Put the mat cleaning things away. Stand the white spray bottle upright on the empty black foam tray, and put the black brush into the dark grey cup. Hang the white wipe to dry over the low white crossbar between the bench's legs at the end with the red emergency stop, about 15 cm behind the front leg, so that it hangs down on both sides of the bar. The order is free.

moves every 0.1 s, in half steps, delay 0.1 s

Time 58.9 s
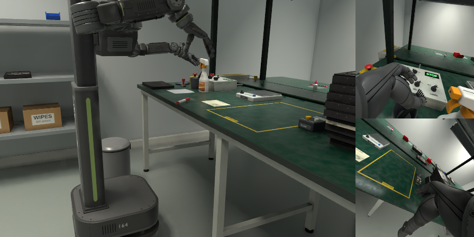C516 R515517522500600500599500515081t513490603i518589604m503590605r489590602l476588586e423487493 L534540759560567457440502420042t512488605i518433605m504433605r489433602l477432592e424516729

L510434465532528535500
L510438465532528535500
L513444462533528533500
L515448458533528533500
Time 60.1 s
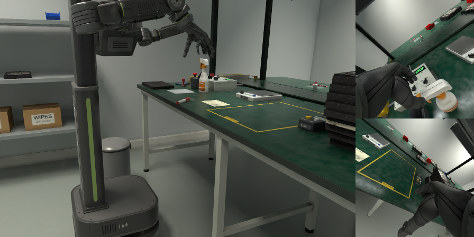C516 R515517522500600500599500515081t513490603i518589604m503590605r489590602l476588586e423487493 L541523737505599491410501456042t512488605i518433605m504433605r489433602l477432592e444499727

L515504463516516510500
L507502481
hold
hold
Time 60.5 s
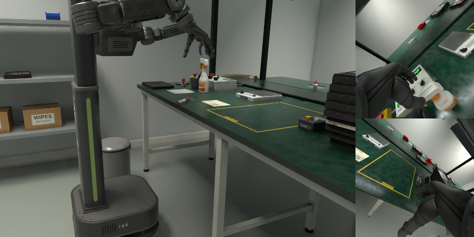C516 R515517522500600500599500515081t513490603i518589604m503590605r489590602l476588586e423487493 L544524731500600499407499464042t512488605i518433605m504433605r489433602l477432592e448497724

hold
L498518499
L498538499
L498558499
L497568501
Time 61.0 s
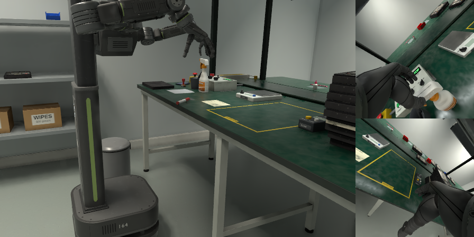C516 R515517522500600500599500515081t513490603i518589604m503590605r489590602l476588586e423487493 L544526731499600499406499465042t512488605i518433605m504433605r489433602l477432592e448498724

L497570501
L496562501500502500500
L496544501
hold
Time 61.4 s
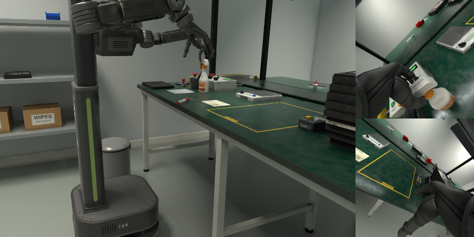C516 R515517522500600500599500515081t513490603i518589604m503590605r489590602l476588586e423487493 L544536731499600499406499465042t512488605i518433605m504433605r489433602l477432592e447503723

hold
Lt500497500i500502500m499502500r500502500l500503500
Lt500495500i500505500m499504500r500505500l500505500
Lm500504500l500505500
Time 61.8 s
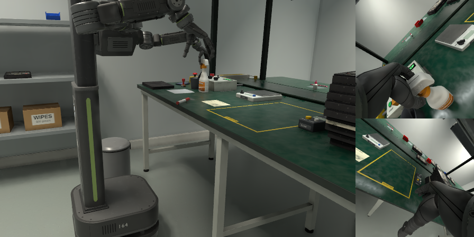C516 R515517522500600500599500515081t513490603i518589604m503590605r489590602l476588586e423487493 L544540731499600500406499465041t512487605i518434605m504433605r489433602l477432592e447504723

Lt500495500i500504500m500505500r500505500l500505500
Lt500496500i500504500m500504500r500504500l500505500
Lt500496500i500504500m500504500r500504500l500505500
Lt500496500i500504500m500504500r500504500l500505500
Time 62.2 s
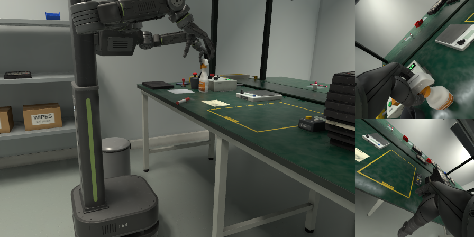C516 R515517522500600500599500515081t513490603i518589604m503590605r489590602l476588586e423487493 L544540731499600499406499465030t512482605i517439605m503439605r489440602l477439592e447504723

Lt500495500i500504500m500504500r500504500l500505500
Lt500495500i500504500m500504500r500504500l500505500
Lt500500499i500504500m500504500r500504500l500505500
Li500499500m500504500r500504500l500505500
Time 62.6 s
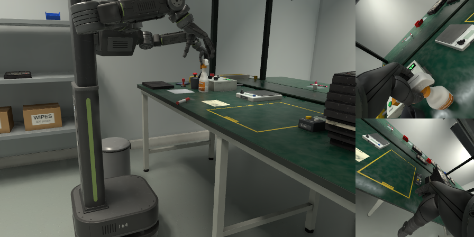C516 R515517522500600500599500515081t513490603i518589604m503590605r489590602l476588586e423487493 L544540731499600499406499465022t512478605i518443605m503444605r489444602l476445592e447504723

Lt501492498i500503499m500501500r500504500l501500500
L498498499t502477494i500509498m500502499l501499500
L498498499t503467487i499516495m500505497r500501500
Lt504466484i499519493m501509496r501505498l500502499
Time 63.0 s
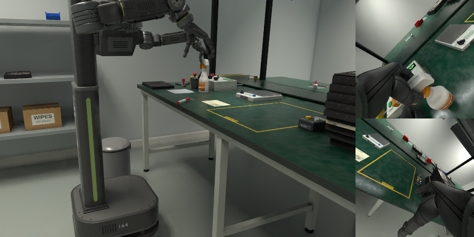C516 R515517522500600500599500515081t513490603i518589604m503590605r489590602l476588586e423487493 L544540731499600499406499465019t513477604i518444605m503445605r489448602l477447592e447504723

Lt503467484i499521492m501510496r501506498
hold
hold
hold
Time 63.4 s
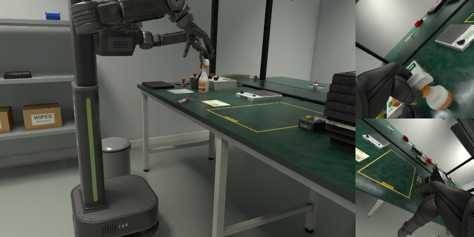C516 R515517522500600500599500515081t513490603i518589604m503590605r489590602l476588586e423487493 L544540731499600499406499465017t514474604i516443605m504445605r490449602l477448591e447504723

L496474499
L488452498
L466430501501496498500
L437422503501494498500e449462543
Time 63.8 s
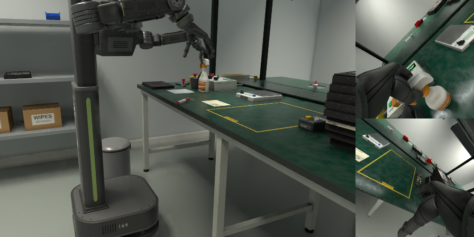C516 R515517522500600500599500515081t513490603i518589604m503590605r489590602l476588586e423487493 L543538731499600499406499465017t514474604i516443605m504445605r490450602l477448591e447503723

L401430510501488498500t501468484i501522492e414460559
L374448515500486500500e390452565
L356466524500482500500e372458561
L351480530499482502500
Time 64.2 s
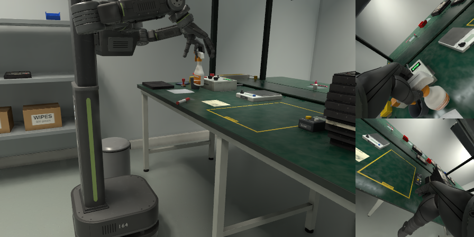C516 R515517522500600501599500515081t513490603i518589604m503590605r489590602l476588586e422487493 L532527732501600500408501461017t514475604i517443605m504446605r490450602l477448591e436498731

L354486542499482502500
L358490554499484502500
L365492571499486502500
L371494584499486502500
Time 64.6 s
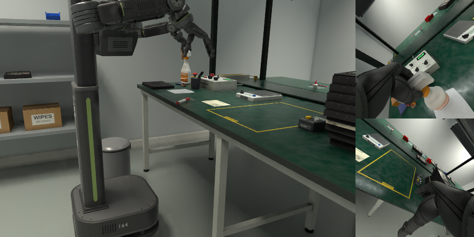C516 R515517522500600500599500515081t513490603i518589604m503590605r489590602l476588586e423487493 L510525738500600500412500452017t514475604i518444605m504446605r490450602l477448591e415494738

L381496596499488502500
L389500605499488502500
L395502612500490500500t500468484i499521492l501501500
L400502615500490500500
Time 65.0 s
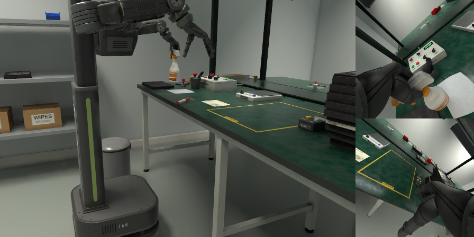C516 R515517522500600500599500515081t513490603i518589604m503590605r489590602l476588586e423487493 L492525752500600500415500447017t514475604i518444605m504446605r490450602l477448591e397489739

L404502617500490500500
L404502617502490501500
L404502617502490501500
L407504614502490501500
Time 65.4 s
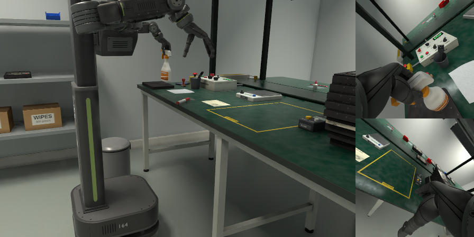C516 R515516522500600500599500515081t513490603i518589604m503590605r489590602l476588586e423487493 L477527770500600499418499443017t513475604i516444605m504446605r490450602l477448591e385485737

L419502597
L437500577502494501500
L460496547
L479496524
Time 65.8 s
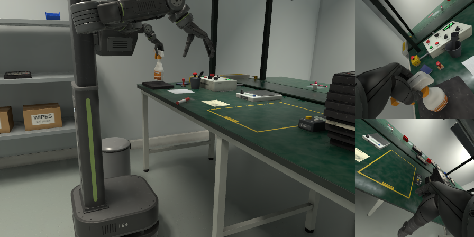C516 R515516522500600500599500515081t513490603i518589604m503590605r489590602l476588586e423487493 L464528786500600499421499439017t513475604i516444605m504446605r490450602l477448591e381482736

L491494507
hold
hold
hold
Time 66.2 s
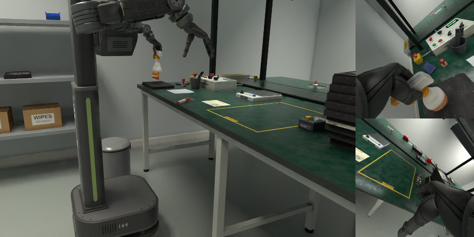C516 R515516522500600500599500515081t513490603i518589604m503590605r489590602l476588586e423487493 L462528790499600499421499438017t512474604i516444605m504446605r490450602l477448591e380482736

Lt501468485r500503499l499501500
hold
L500494494
hold
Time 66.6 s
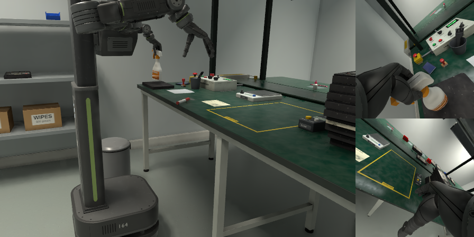C516 R515516522500600500599500515081t513490603i518589604m503590605r489590602l476588586e423487493 L462528790499600499421499438017t512475604i516444605m504446605r490450602l476448592e380482736

hold
Ll501502500
hold
hold
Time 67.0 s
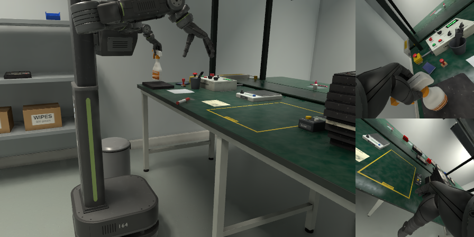C516 R515516522500600500599500515081t513490603i518589604m503590605r489590602l476588586e423487493 L462528789499600499421499438017t512475604i516444605m504446605r490450602l477448592e380482736

L497508497494500494500
L496522499487500489500
L494534498486500486500
L496540499489500490500t501475490i501517494m500507497r500502499
L496528499t500491498i501506499m500502499r500501500l500501500
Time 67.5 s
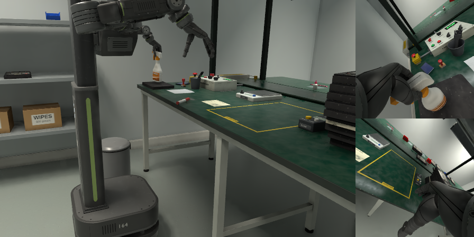C516 R515516522500600500599500515081t513490603i518589604m503590605r489590602l476588586e423487493 L462531789503600494421499438017t511474604i516444605m504446605r490451601l477448592e380482736

L497516497497498497500t500501500i500499500m500499500r500499500l500499500
Lt501501500i499498500m500498500r500498500l500498500
Lt501501500i499498500m500497500r500497500l500497500
Lt501502500i499498500m500497500r500497500l500497500
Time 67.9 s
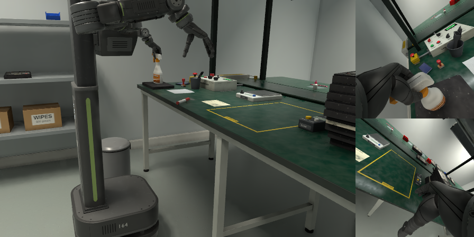C516 R515517522500600500599500515081t513490603i518589604m503590605r489590602l476588586e423487493 L462535789506599492422500438020t511477605i516442606m503445605r490450601l477447592e380483736

Lt501507500i500495500m500493501r500492500l500493500
Lt501511500i501490500m500487501r500489501l500489500
Lt500509500i501492500m500486501r500489501l500489500
Lt500505500i501496500m500488501r500492500l500494500
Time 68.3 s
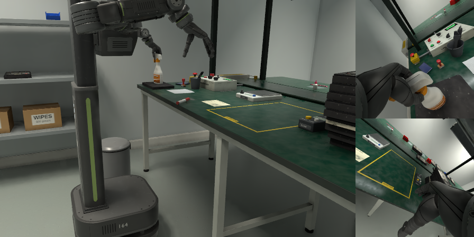C516 R515517522500600500599500515081t513490603i518589604m503590605r489590602l476588586e423487493 L462535789506599492422500438032t512483605i516436606m503439605r489442602l477439592e380483736

Lm500496500l500497500
Li501501500m500503500r500498500
L500496500t500504500i501497500m500502500r500495500l500496500
L500484500t500509500i501491500m500495500r500490500l501494500
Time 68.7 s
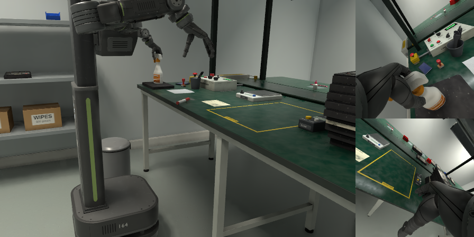C516 R515517522500600500599500515081t513490603i518589604m503590605r489590602l476588586e423487493 L462535789506599491422500438044t512488605i517431606m503430605r489434602l477432592e380483736

L500468500i501490499r500491500l500491499
L499446497i500495500
L499432497i499500500
L499432497i500502500
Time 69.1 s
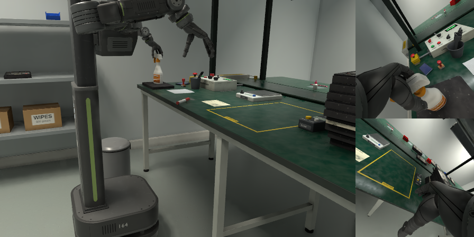C516 R515516522500600500599500515081t513490603i518589604m503590605r489590602l476588586e423487493 L462532789506599492422500438059t512496605i518422605m503425605r489425602l477424591e380482736

L498442499
L500460500
hold
hold
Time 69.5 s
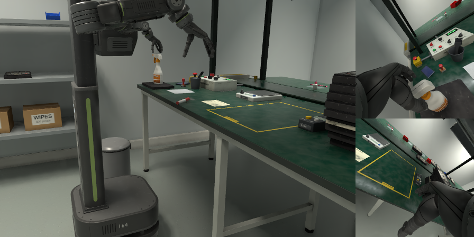C516 R515517522500600500599500515081t513490603i518589604m503590605r489590602l476588586e423487493 L462522789506599492422500438059t512497605i518424605m503425605r489424602l477424591e380481736

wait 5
L498500499
hold
hold
Lt500501500i499499500
Lt500504500i498496500m500511497r500505499l500501500
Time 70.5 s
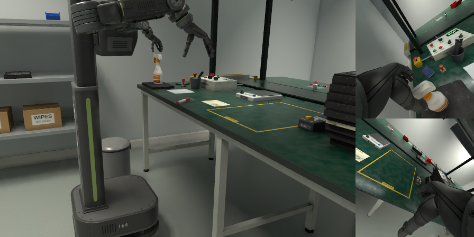C516 R515516522500600500599500515081t513490603i518589604m503590605r489590602l476588586e423487493 L462522789506599491422500438059t512497605i518424605m503425605r489424602l477424591e380481736

Lt501508500i497491500m501529485r500523492l502515502
Lt500511499i496489499m501534469r502539473l505537491
Lt500510498i496491498m502526466r502534460l505541469
Lt500506499i498496499m501511476r502518467l502525458
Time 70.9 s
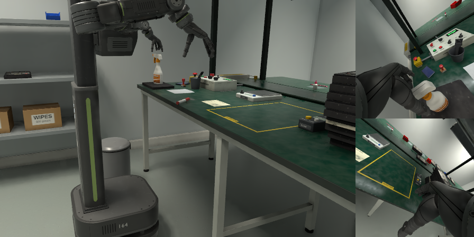C516 R515517522500600500599500515081t513490603i518589604m503590605r489590602l476588586e423487493 L462522789506599492422500438058t512506604i514413605m504457583r490457585l481453591e380481736

Ll500505469
Lm500501494l500497486
Lm500500496r500500495
L508500488500504500500t500490501i500505501m500500497
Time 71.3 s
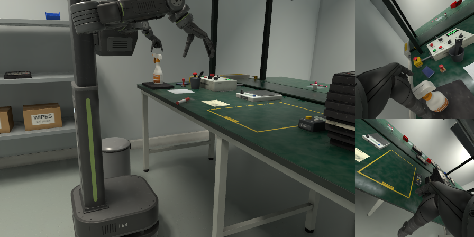C516 R515517522500600500599500515081t513490603i518589604m503590605r489590602l476588586e423487493 L462522789506599492422500438060t513510603i513411604m505464565r491467560l482467551e380481736

L523500470502510501500t500489501i500511501l500500499
L543500443504518501500t500488501i500511501
L566500415506526502500t500489500i500512500
L580500394506532502500t500488500i500513500
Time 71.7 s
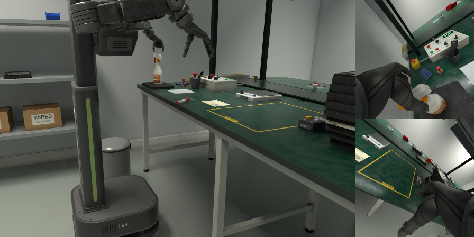C516 R515516522500600500599500515081t513490603i518589604m503590605r489590602l476588586e423487493 L465522785505600492418500442042t513498605i513423605m505463563r491467556l482467550e380482736

L587502384506536502500t500488500i500512500
L590502381506538502500t500496500i500504500
L591502379506538502500t501485498i501514498m500500498r500500498l500500498
L593504380506538502500t500499500i500503500m500500499r500499500l501500500e561524513
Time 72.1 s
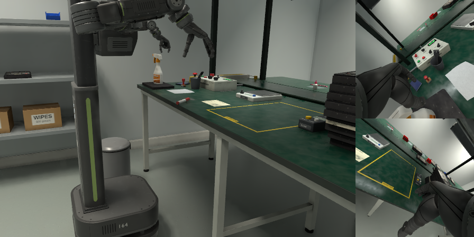C516 R515517522500600500599500515081t513490603i518589604m503590605r489590602l476588586e423487493 L479522767503600495409500458025t513487605i513435605m505463563r491467556l482467550e384484737

L593512380506540502500m500500501
L594526385506542502500t499503501i499496501m500500501l500500501
L591546392504544501500
L586568405504544501500t500499500
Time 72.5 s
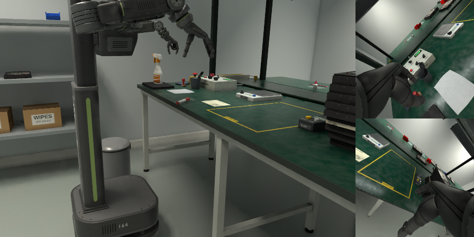C516 R515517522500600500599500515081t513490603i518589604m503590605r489590602l476588586e423487493 L493525750500600498402500478021t512485605i513438605m505464562r491466556l482467550e395488739

L581590420502544501500
L573608437502544501500
L564622450501542498500
L558628463501540498500
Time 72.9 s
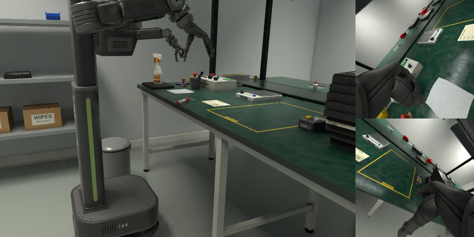C516 R515517522500600500599500515081t513490603i518589604m503590605r489590602l476588586e423487493 L506538738499600499400499502021t512484605i513437606m505463562r491466556l482467550e407496739

L553634470501540498500
L552636472501538498500
L552636474501538498500
L547624476501534498500e574558458
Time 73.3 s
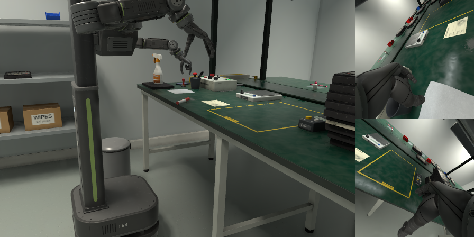C516 R515517522500600500599500515081t513490603i518589604m503590605r489590602l476588586e423487493 L515559733499600499403499523021t512484605i513437606m505463562r491466556l482467550e418505735

L539604480501530498500e567546460
L526576486501522498500
hold
hold
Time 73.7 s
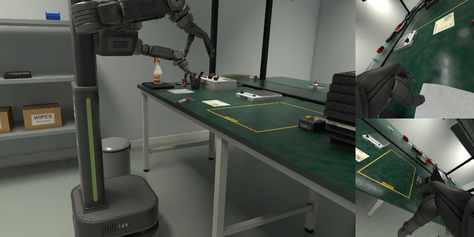C516 R515517522500600500599500515081t513490603i518589604m503590605r489590602l476588586e423487493 L521575729500600499408500538021t512484605i513437606m505463562r491466556l482467550e429514729

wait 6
L497498501
hold
hold
L497512501
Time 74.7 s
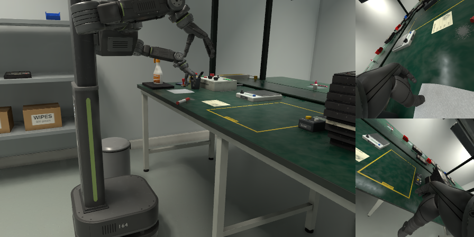C516 R515517522500600500599500515081t513490603i518589604m503590605r489590602l476588586e423487493 L521576729500600499408500539021t512484605i513437606m505463562r491466556l482467550e430515728

L497526501
L498540499
L498546499
L498546499
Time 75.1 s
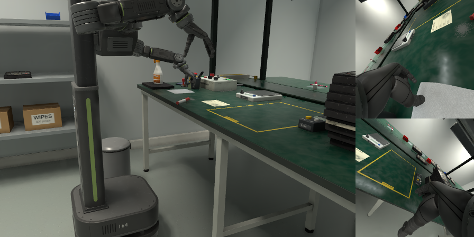C516 R515517522500600500599500515081t513490603i518589604m503590605r489590602l476588586e423487493 L521579730500600499408500539021t512484605i513437606m505463562r491466556l482467550e431516727

L498542499500498500500
L496530501
hold
hold
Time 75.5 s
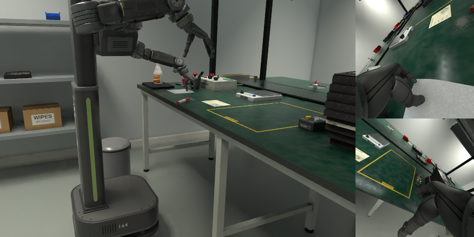C516 R515517522500600500599500515081t513490603i518589604m503590605r489590602l476588586e423487493 L521585729500600499408500539021t512484605i513437606m505463562r491466556l482467550e432519724

Lt500495500i500506500
Li500506500
hold
L497508501t501494500i501508500
hold
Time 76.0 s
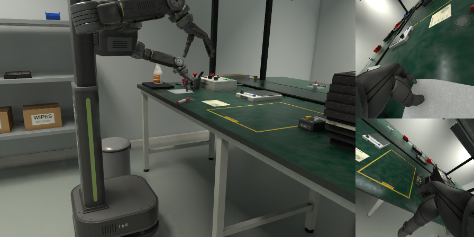C516 R515517521500600501599500515081t513490603i518589604m503590605r489590602l476588586e423487493 L521585729500600499408500538018t512482605i512439606m505464562r491466556l482467550e432519724

Lt501493499i501508499
Lt500494499i501510499
hold
Lt500497500
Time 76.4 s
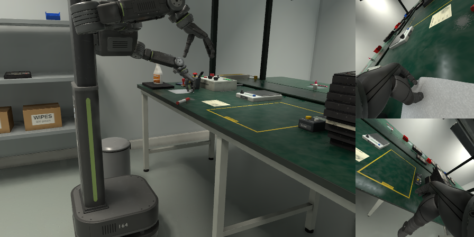C516 R515517521500600501599500515081t513490603i518589604m503590605r489590602l476588586e423487493 L522585729501600499408501538010t513476604i512442606m505464562r491466556l482467550e433519724

Lt500497500i501510499
L493508502501500503500i501510499
Lt500497500i501511499
Lt500497500i502510498
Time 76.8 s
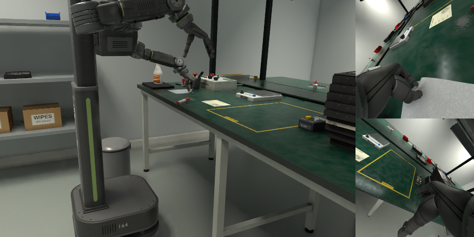C516 R515517521500600501599500515081t513490603i518589604m503590605r489590602l476588586e423487493 L522585729501600499408501538004t513472604i512447607m505464562r491466556l482467550e433519724

Lt500497500i501506498
Lt500496500
hold
L495508502t500496500
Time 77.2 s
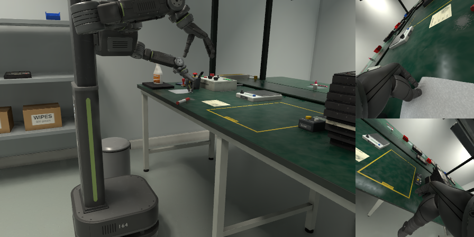C516 R515517522500600501599500515081t513490603i518589604m503590605r489590602l476588586e423487493 L521585729501600499408501538000t513468604i513451606m505463562r491466556l482467550e432519724

Lt500496500
Lt500496500i500502500
Lt500495500
hold
